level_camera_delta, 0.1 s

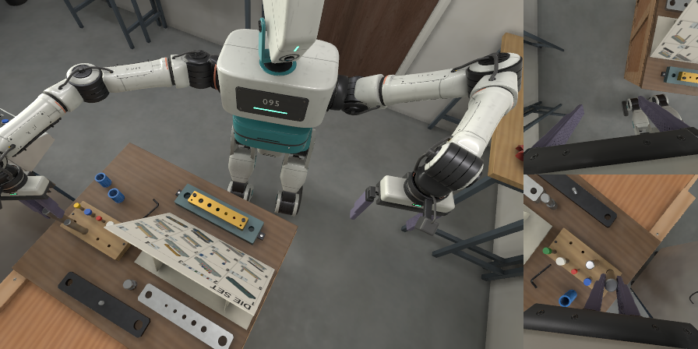R -613 790 280, 1 99 -14, -100 1 -4, 25. L 319 612 213, 0 100 0, -98 0 19, 128. Base. Camera 910, 3 88 48, 100 -4 0

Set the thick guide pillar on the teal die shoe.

R515468507500496500475 L500500500 B500500500
